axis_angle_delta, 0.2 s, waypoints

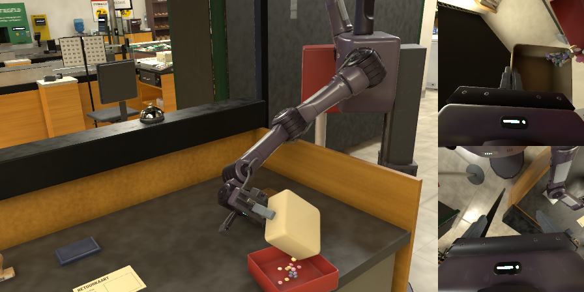R 306 38 585, 0 0 -100, 0 100 0, 110. L 353 763 175, -56 80 22, -69 -31 -65, 2. Camera 315 1538 632, 18 -92 -34, -98 -17 -5

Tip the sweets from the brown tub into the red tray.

right position: 0.0 0.0 0.0
left position: 1.2 -0.6 -0.6; rotation: 0.45 0.89 0.00 7.8; gripper: 0.0
